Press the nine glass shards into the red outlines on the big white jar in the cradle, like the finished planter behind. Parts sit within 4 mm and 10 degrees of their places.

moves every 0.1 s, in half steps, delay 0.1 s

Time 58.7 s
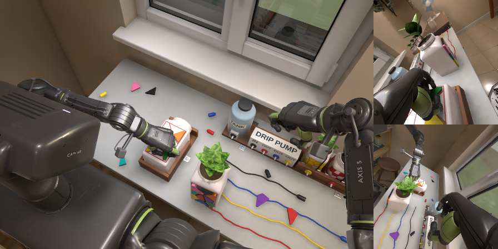C559 R566668345500600500431499573017t517524607i517570608m506544574r490540566l479539559e571632258 L485732362511599500402511519007t518470606i518438608m506457569r490459561l479460555e384687391

L496502497
L498498500
L498498500
hold
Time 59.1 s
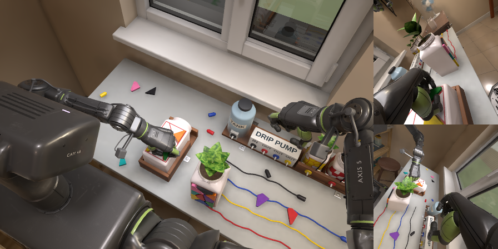C559 R566668345500600500431500573017t517524607i517570608m506544574r490540566l479539559e571632258 L485732362511599500402511519007t517470606i518438608m506457569r490459561l479460555e384687391

hold
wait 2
L496498497500500502500
L498498498499500508500
L500498498498502512500
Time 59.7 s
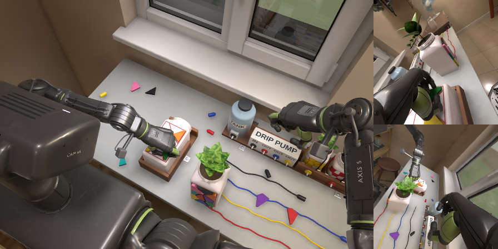C559 R566668345500600500431500573017t517524607i517570608m506544574r490540566l479539559e571632258 L485732362510599500402510519007t518470606i518438608m506457569r490459561l479460555e384687391

L502500500500502514500
L502500500500500512500
L500500500501500508500
L496502499
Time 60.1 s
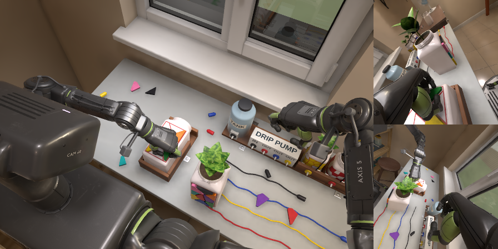C559 R566668345500600500432500573017t517524607i517570608m506544574r490540566l479539559e571632258 L486732362501600499402501520007t518470606i518438608m506457569r490459561l479460555e389686393

L496504499
L496498499
hold
hold
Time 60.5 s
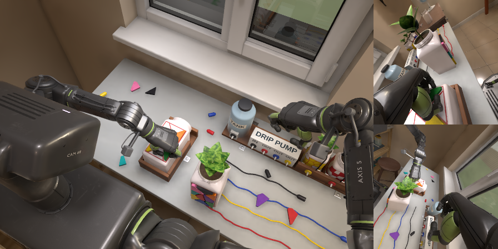C559 R566668345500600500431500573017t517524607i517570608m506544574r490540566l479539559e571632258 L485732362499600500402500520007t518470606i518438608m506457569r490459561l479460555e390685393

hold
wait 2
Lt499500500
Lt499500500i500501500
Lt500501500i500499500
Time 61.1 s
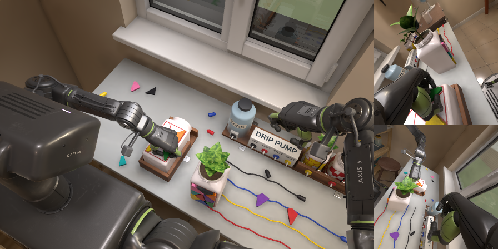C559 R566668345500600500431499573017t517524607i517570608m506544574r490540566l479539559e571632258 L485732362499600500402499520007t517470607i518438608m506457569r490459561l479460555e390685393

Lt500503500i499496500
Lt500505501i499495500
Lt500503500
Li500498500m500500502r500500502l500500502
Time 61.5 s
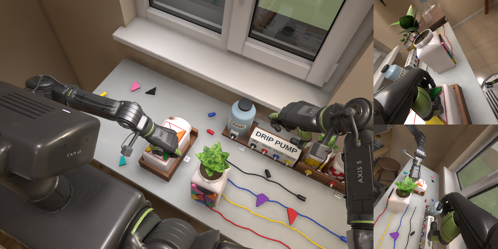C559 R566668345500600500431500573017t517524607i517570608m506544574r490540566l479539559e571632258 L485732362499600500402499520013t517474607i517434608m506457569r490459561l479460555e390685393

hold
L498494498t499504500i499495500m500500503r500500502
L498482498m500500503r500500502l500500501
L497468504500498498500m500500503l500500501
L494454517500488498500r500500502
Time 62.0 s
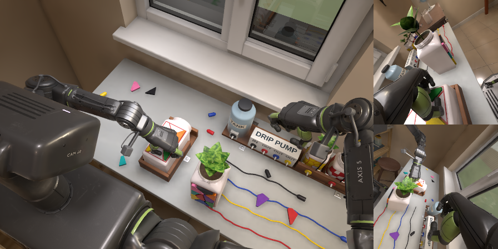C559 R566668345500600500431500573017t517524607i517570608m506544574r490540566l479539559e571632258 L485731362499600500402499520019t517477607i517429608m506457572r490459564l478460557e390685393

L489446537500476500500l500501501
L481450564500460500500
L476460586500446500500
L475474594500440500500l501500501
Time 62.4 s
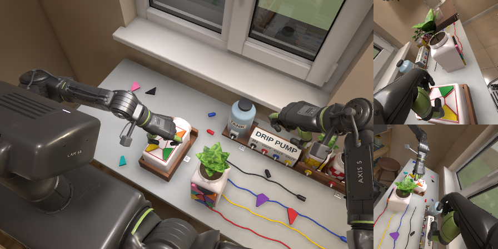C559 R566668345500600500432499573017t517524607i517570608m506544574r490540566l479539559e571632258 L484721370500600500400500503020t516478607i517428608m506457574r490459566l478461559e387681395

L475484595500438500500
L475492595500438500500
L475498597500438500500
L475502597500436500500e496494501
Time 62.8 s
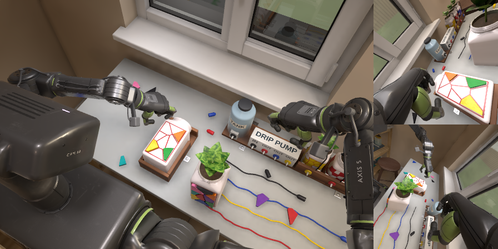C559 R565668345500600500431500573017t517524607i517570608m506544574r490540566l479539559e571632258 L479717390501600499409500458021t516478607i517428608m506457574r490459566l479461559e381679395

L475508597502436502500e506498503
L475514595502438502500
L475520594502440500500
L477524594502440500500
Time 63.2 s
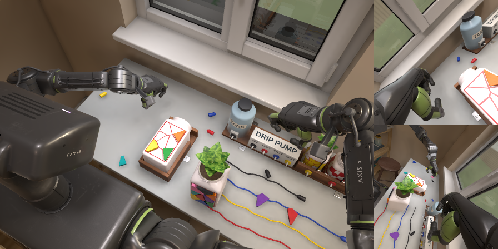C559 R566668345500600500432500573017t517524607i517570608m506544574r490540566l479539559e571632258 L474719412500600499438499422021t516478607i517428608m506457574r490459566l479461559e381679395

L475532594502438500500
L476542590500440500500
L478550586500444500500e543516498
L481562580502448500500e549516497
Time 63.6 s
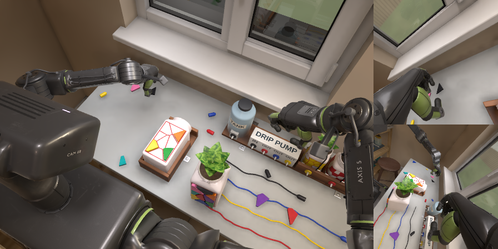C559 R566668345500600500432500573017t517524607i517570608m506544574r490540566l479539559e571632258 L469726432501600499479499402021t516478607i517428608m506457574r490459566l479461559e387683394

L482574572502454502500e551520493
L485582552502464500500e548526488
L489580535502476500500e542526486
L494568517502488500500e532522486
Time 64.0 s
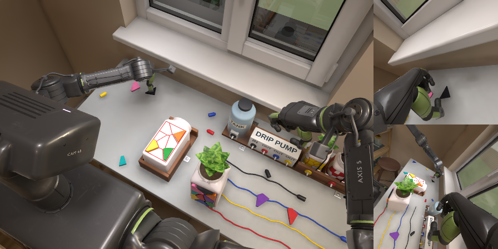C559 R566668345500600500432500573017t517524607i517570608m506544574r490540566l479539559e571632258 L466741447500600499513499401021t516478607i517428608m506457574r490459566l479461559e397687393

L497550506502496500500
L498526500
hold
hold
